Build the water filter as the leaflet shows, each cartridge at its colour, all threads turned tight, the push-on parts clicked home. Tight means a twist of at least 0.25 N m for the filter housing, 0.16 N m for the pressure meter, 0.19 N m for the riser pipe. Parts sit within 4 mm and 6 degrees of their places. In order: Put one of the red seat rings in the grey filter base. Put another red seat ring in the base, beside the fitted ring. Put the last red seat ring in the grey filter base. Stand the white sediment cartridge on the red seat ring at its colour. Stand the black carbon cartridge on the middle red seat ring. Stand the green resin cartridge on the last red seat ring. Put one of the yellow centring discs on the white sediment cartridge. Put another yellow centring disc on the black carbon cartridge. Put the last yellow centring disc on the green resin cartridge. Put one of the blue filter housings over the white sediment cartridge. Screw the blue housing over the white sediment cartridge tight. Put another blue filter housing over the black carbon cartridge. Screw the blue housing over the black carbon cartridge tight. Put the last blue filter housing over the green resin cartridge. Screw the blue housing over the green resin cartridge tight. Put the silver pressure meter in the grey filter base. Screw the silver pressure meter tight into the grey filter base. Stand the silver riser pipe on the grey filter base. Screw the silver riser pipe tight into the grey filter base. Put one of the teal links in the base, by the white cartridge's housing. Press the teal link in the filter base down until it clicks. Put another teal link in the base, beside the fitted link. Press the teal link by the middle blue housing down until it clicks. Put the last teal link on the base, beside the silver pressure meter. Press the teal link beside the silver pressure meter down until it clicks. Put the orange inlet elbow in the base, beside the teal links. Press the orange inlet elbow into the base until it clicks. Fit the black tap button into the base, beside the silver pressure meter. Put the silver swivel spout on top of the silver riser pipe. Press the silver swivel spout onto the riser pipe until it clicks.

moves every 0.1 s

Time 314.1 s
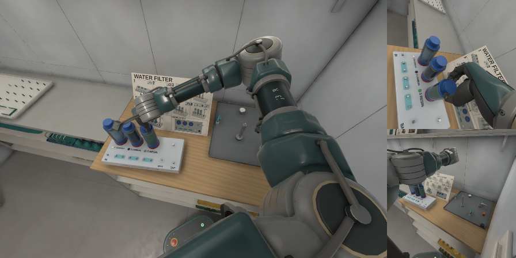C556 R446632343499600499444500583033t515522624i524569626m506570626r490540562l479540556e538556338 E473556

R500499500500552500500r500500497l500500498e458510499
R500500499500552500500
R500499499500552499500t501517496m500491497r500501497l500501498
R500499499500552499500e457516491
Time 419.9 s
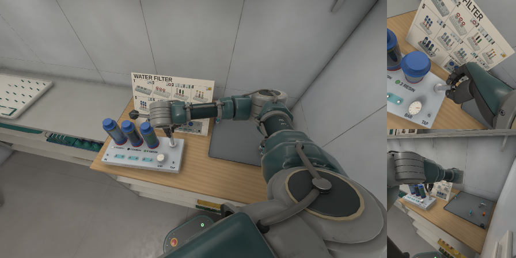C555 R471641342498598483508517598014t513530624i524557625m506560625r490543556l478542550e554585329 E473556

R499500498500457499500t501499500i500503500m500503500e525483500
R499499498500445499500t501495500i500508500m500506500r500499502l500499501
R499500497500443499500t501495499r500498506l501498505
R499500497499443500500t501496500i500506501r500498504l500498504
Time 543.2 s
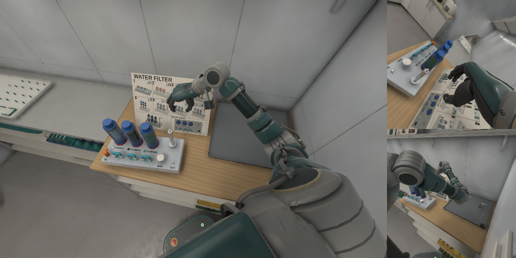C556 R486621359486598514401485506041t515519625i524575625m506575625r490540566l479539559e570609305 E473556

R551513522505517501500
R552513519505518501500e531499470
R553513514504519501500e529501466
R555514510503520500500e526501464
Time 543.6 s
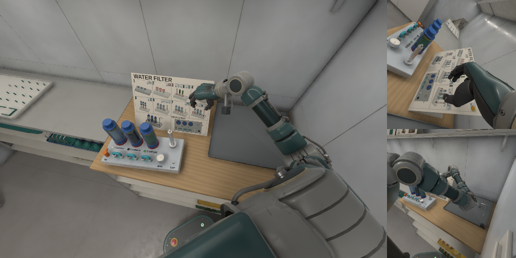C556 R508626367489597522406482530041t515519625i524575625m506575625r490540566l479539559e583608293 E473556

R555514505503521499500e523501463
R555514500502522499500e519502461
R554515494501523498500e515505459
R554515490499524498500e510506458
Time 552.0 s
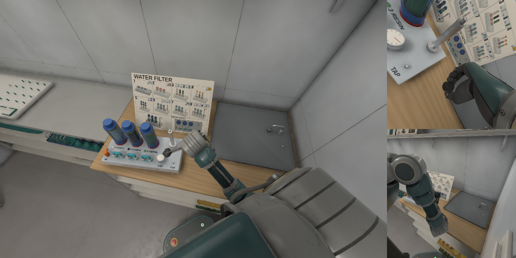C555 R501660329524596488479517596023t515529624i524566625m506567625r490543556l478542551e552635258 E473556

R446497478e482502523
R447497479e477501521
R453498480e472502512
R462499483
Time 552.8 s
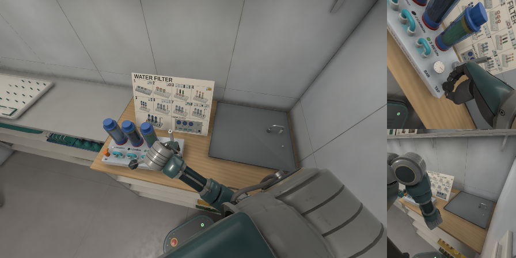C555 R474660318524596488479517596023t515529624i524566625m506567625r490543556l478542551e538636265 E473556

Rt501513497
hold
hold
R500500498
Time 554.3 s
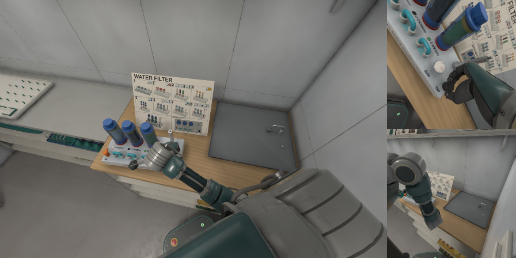C555 R474660317524596488478517596023t515529624i523566625m506567625r490543556l478542551e538636264 E473556

R498501499503500500500
R497501499503500501500
R497502499503500501500
R498503499
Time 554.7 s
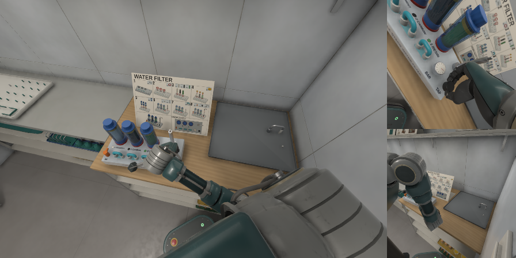C555 R473661318523597492478513597022t515529624i524566625m506567625r490543556l478542551e539636264 E473556

R500505499
R500505499
R500505499
R500505499
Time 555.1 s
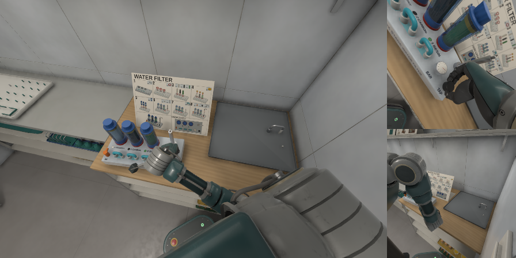C555 R473663318523597492478513597022t515529624i524566625m506567625r490543556l478542551e540636263 E473556

R500505499
R500506498t502521493i499490497m500489496
R499505498t502519494m500490497
R499505498
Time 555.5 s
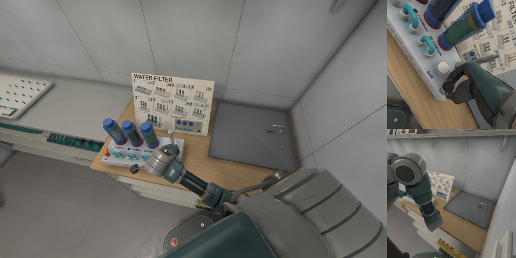C555 R473665318523597492478513597022t515529624i524566625m506567625r490543556l478542551e540636262 E473556

R499504498i498491497
Rt502520493i498491497m500489495
R500499499t503523492i498489497m500487495
R500499499
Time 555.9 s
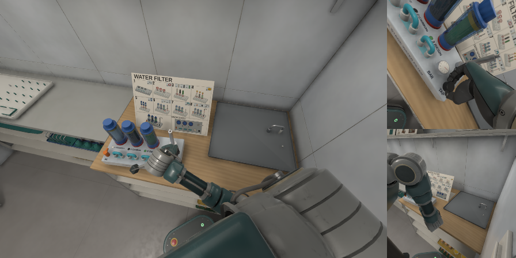C555 R473665318523597493478513597022t514529624i523566625m506567625r490543556l478542551e540636262 E473556

hold
hold
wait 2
R500501498t502519494i499491497m500490496
R500503498e504499505
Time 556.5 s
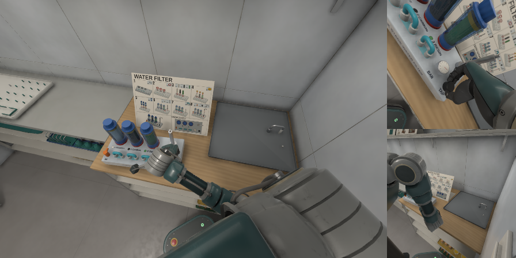C555 R473665318523597492478513597022t515529624i524566625m506567625r490543556l478542551e540636262 E473556

R500506498e507499508
R500507498t502521493i499490497m500488496e507498509
R500509498t503524492i498489497m500487496e506499506
R500510498t504527490i498488497m500486495
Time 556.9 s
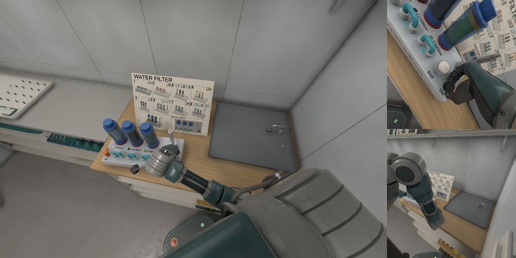C555 R473666318523597493479512597022t514529624i524565624m506567625r490543556l478542551e542636266 E473556

R500512498
R500514498t504528489m500487495e506499503
R499500500500500500500e500500500
R500499499499500499500
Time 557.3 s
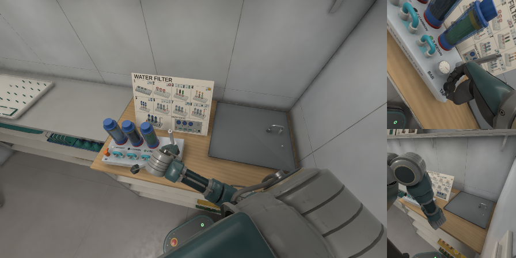C555 R473667319522597494479511597021t514529624i523564624m506566624r490543556l478542551e542635268 E473556

hold
hold
hold
hold
R500500497
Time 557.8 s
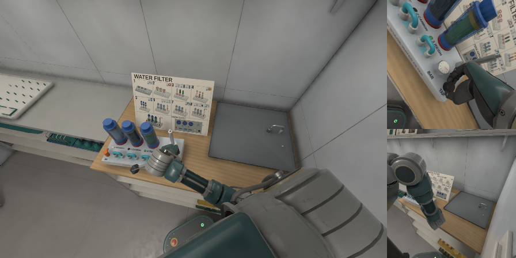C555 R473666318523597493479512597021t515529624i524564625m506566624r490543556l478542551e542636266 E473556

R500499497
R500498498499499500500
R500497498
Rt502527490i498488496m499486495
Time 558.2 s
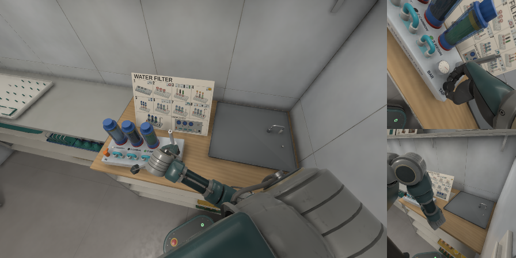C555 R473665318523597492478513597021t515530624i524565625m506567625r490543556l478542551e543635266 E473556

hold
hold
R500499499
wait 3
Rt501516495i499492498m500491497
R500498498t500503500i500499500m500498500
Rt500499500i500501500m500501500
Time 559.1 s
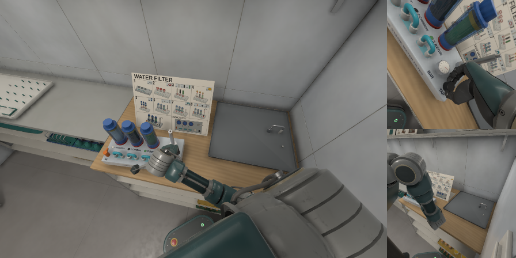C555 R473666318523597493478513597022t515529624i524565625m505567625r490543556l478542551e543635266 E473556

R499497498t500499500i500502500m500501500
R499491498t500498499m500502499
R500482499t500498500i499502500m500502500
R501470500t500491500i499507500m500507500r500499502l500499502
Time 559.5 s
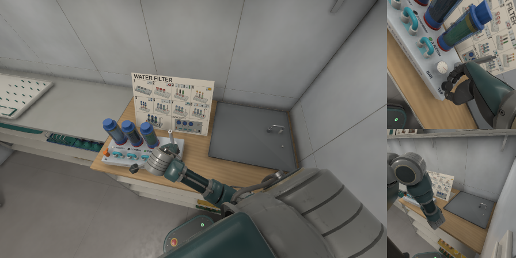C555 R473663317523597492478513597027t515527624i525568625m505570625r490543556l478542551e542635266 E473556

R503461503i499508500m501506500r500499504l500499503
R510458510500499501500i500505500m501503500r500497505l501497504
R517462516i500501500r500499506l501499505
R522471519499499501500
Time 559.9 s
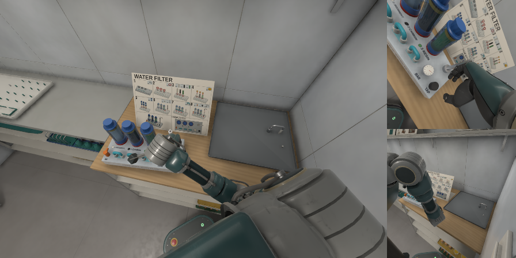C555 R477647322522597493477512596041t515519624i524575625m506575625r490540561l479539555e540635272 E473556

R523481520499499500500r500501503l500500503
R524487521499498500500r500500502e517495515
R527491524500498501500r500500502l500500502e521494514
R533493530500498502500e526493512
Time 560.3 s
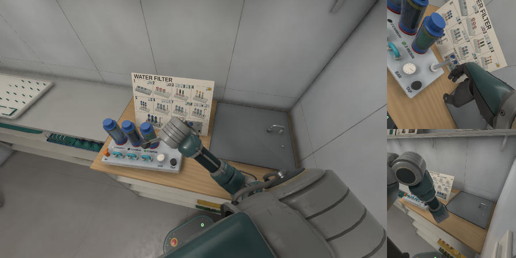C555 R487641331521597492474513596041t515519624i524575625m506575625r490540565l478539559e546633278 E473556

R539497535499498502500e529491510
R543499538499497502500
R543502538499497502500
R543505538499497502500
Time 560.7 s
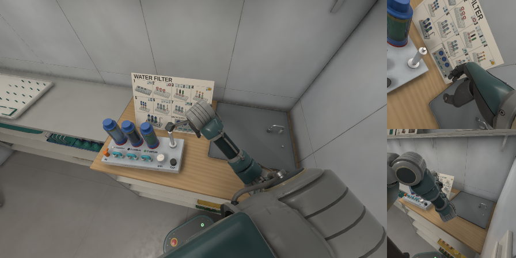C555 R501640344519598491471514595041t515519624i524575625m506575625r490541566l478539559e557629281 E473556

R543506538499497502500
R544508536499497502500
R546508534500497502500
R549509529500497502500
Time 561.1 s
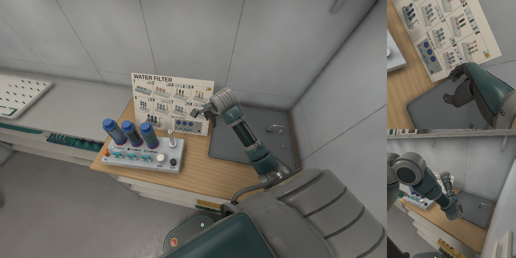C555 R520644361516598489466516593041t515519624i524575625m506575625r490541566l478539559e567624283 E473556

R552508524499497502500
R554509517499497502500
R555509512499497502500
R556509506499497502500
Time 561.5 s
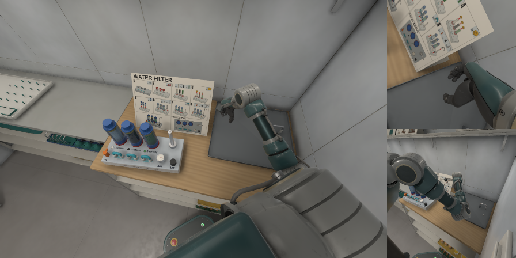C555 R539647369514598489462516591041t515519624i524575625m506575625r490541566l478539559e578619282 E473556

R557508503499497501500
R558508500499497501500
R558508500499497501500e517490491
R558509499499497502500
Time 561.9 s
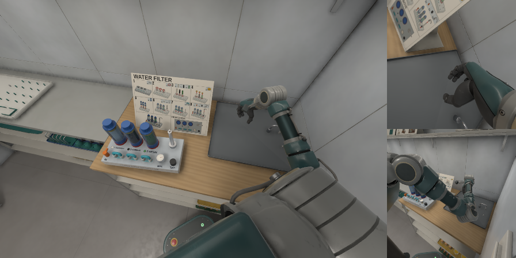C555 R562651371512598487458517589041t515519624i524575625m506575625r490541566l478539559e586614278 E473556

R557509499499497502500
R557509500499497501500
R557508500499498501500
R555508499499498501500
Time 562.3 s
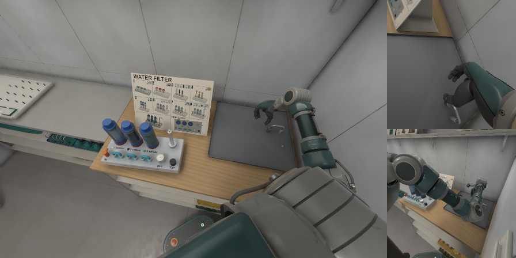C555 R585655372510599486454517587041t515519624i524575625m506575625r490541566l478539559e592609278 E473556

R550508499
R536507499500499500500
R522505499
R509502499
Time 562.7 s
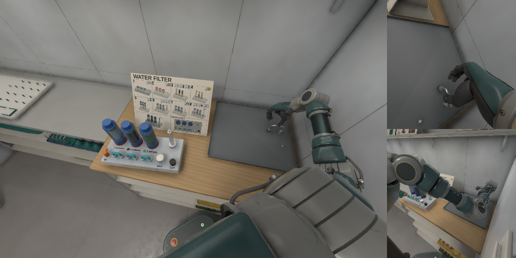C555 R603659372508599485452517586041t515519624i524575625m506575625r490541566l478539559e594605280 E473556

R503500499
hold
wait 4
R499499498
R499500498t500503500i500497500m500497500
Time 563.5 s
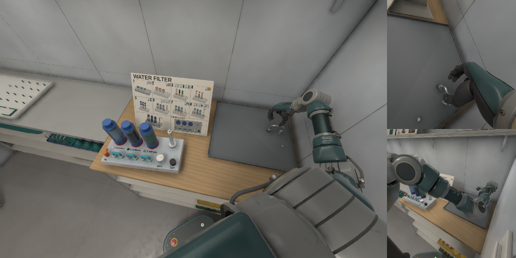C555 R604659372509599485452517586041t515519624i524575625m506575625r490541566l478539559e594605281 E473556

R498505498499501500500i500499500m500498500
R497511498499502500500t501512498i499494499m500494498r500500499l501500499
R497517498t500502500i500497500m500497500r500500501l500499500
R498520498t500508498i500495499m500495499r500500499l500500499
